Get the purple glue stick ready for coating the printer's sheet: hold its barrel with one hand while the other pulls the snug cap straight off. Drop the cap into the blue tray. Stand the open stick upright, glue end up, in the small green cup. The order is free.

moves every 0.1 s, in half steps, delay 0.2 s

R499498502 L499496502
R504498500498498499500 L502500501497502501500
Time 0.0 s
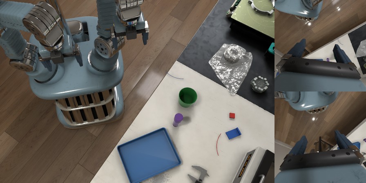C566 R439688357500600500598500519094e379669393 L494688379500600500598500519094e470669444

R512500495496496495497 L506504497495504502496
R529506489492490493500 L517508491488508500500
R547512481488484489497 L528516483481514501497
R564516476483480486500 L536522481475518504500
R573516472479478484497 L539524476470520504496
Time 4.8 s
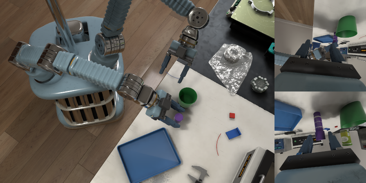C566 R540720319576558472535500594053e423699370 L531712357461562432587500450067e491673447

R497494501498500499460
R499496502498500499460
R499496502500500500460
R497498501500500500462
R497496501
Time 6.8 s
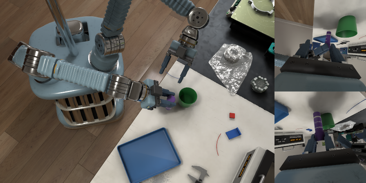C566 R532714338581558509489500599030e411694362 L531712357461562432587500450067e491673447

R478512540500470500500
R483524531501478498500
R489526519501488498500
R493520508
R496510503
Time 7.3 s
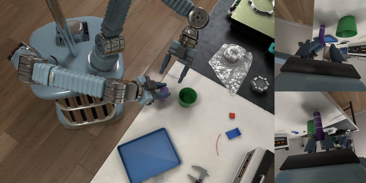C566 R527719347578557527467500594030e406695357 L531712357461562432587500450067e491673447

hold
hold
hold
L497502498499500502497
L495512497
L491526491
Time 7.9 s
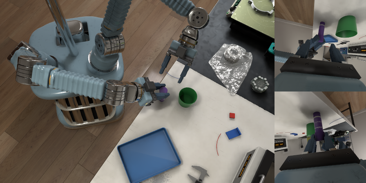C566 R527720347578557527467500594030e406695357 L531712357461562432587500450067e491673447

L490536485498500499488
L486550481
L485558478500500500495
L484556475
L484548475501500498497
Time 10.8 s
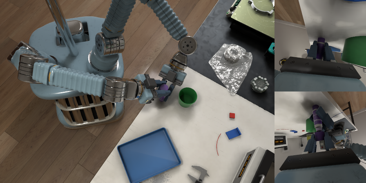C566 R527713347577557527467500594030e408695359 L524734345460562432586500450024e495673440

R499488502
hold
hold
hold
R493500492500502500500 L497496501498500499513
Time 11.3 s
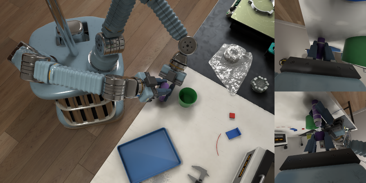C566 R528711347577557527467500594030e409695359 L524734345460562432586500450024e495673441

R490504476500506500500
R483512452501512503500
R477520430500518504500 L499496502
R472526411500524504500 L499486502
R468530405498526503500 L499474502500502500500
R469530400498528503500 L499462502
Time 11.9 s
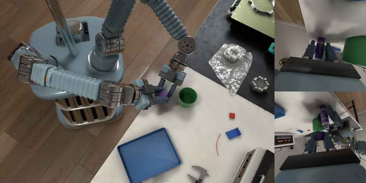C566 R524714335578559520476499597030e406695356 L524734345460561432586500450037e495673441

R469530400500528504500 L499458502500504500500
R469530400499528506500 L498460503
R469528403499526506500 L497468501
R470526410500524504500 L497480501
R471524420498522503500
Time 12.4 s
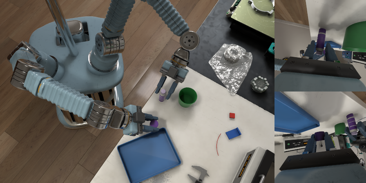C566 R516723309578562500501499600030e403698351 L524725345459561433585500448037e494673442

R479516443499518502500
R487508465499510502500
R493502484
R496498495
hold
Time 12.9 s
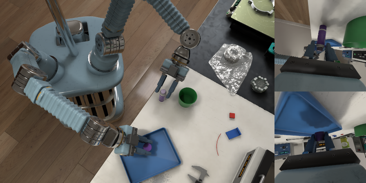C566 R511728293576564488515500599030e404701349 L524724345459561432585500448037e494673442

L497496501500500500463
hold
hold
hold
hold
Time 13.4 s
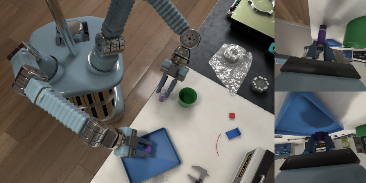C566 R511729293576564488516500599030e404701349 L524724345459561433585500448023e494673442

hold
R497506501 L499486502
R497518501 L503470502
R497522501 L518452501
R499518502500502500521 L538438498
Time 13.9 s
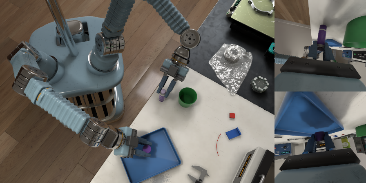C566 R511730293575565488516500599030e403701348 L524722345459561432585500448023e494673442

R499510502 L559432496
L574436495
L579452494
L575470493
R499488502 L556490494498500499500
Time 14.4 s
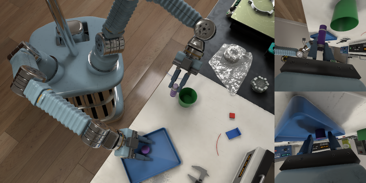C566 R511734292575565488516500599051e402701348 L538708344459562433585500448023e500674431

R496476503500500500506 L533502498
R491458509 L513504501
R483442514498500499524
R470432525
R458432534500500500518 L497496501
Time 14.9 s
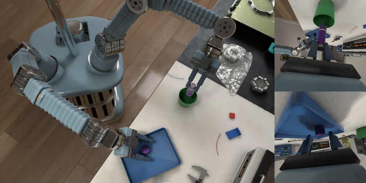C566 R510728293575565487517500599064e402698350 L549707343459561433585500448023e504676423

R455438536
R460448530500498500505
R472464521e480476519
R482476515
R492488510
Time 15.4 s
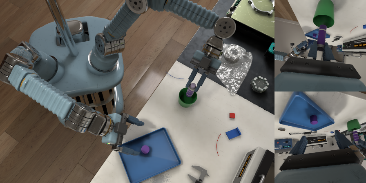C566 R501714300576564487516500599094e393689355 L549707343459561432585500448023e504676423

hold
R497496501
R497496501
hold
L497506501
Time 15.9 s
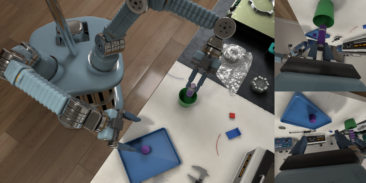C566 R499711302576564488516500599094e392687357 L549707343459561432585500448023e504676423

L497518501
L497536501
L499548502
L498554503502500501500
L496548503
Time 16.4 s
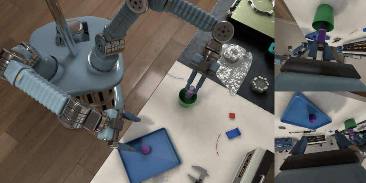C566 R499711302576564488516500599094e392687357 L549713343459561432585500448023e504676424

L497534501
L499520502
L499508502
hold
hold
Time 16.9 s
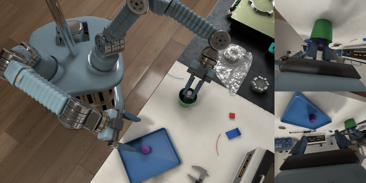C566 R499711302576564488516500599094e392687357 L549723343458561433585500448023e505676423

L497498501500500500513
hold
hold
hold
L499490506
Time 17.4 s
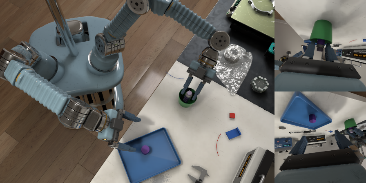C566 R499711302575564488516500599094e392687357 L549723343458561433585500448036e505676423

L503482511
L511470522
L516460529501500498503
L522448539500500500525
L526438549
L531436556500500500532
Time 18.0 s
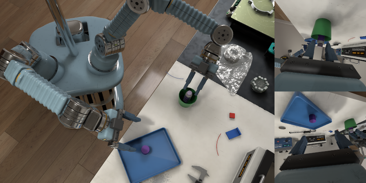C566 R499711302576564488516500599094e392687357 L551718347459562433585500448039e505676424

L530438553
L524448543500500500519
L515464531
L506478517
hold
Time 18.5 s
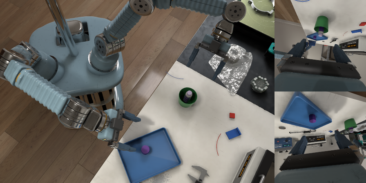C566 R499711302576564488516500599094e392687357 L559704359459562433585500448094e507677423

hold
hold
hold
hold
hold
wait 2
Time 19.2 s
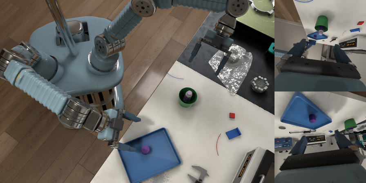C566 R499711302576564488516500599094e392687357 L560701361459562433585501448094e508678422

hold
hold
hold
hold
hold
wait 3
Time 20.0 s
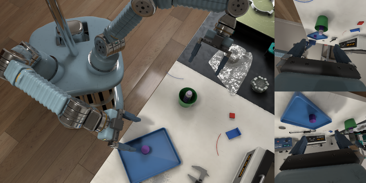C566 R499711302576564488516500599094e392687357 L560701361459562433585501448094e508678422

done
